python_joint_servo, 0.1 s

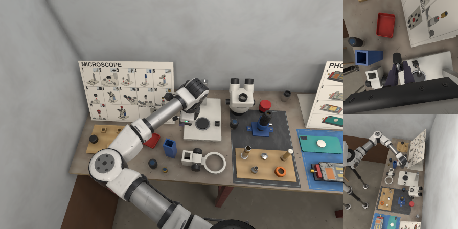R joints -51 93 90 111 98 98 -133, 721 21 126, 8 24 -97, 96 -27 1, 15. Torso joints 610. Base. Camera 268 73 924, 53 -2 -85, -17 -98 -8
arm.servo_j([-0.898, 1.622, 1.578, 1.937, 1.718, 1.719, -2.327])
arm.gripper.move(0.015)
torso.move(0.610)
base.move(0.000, 0.000, 0.000)

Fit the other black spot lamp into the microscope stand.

arm.servo_j([-0.763, 1.672, 1.609, 1.943, 1.654, 1.695, -2.471])
arm.gripper.move(0.000)
torso.move(0.607)
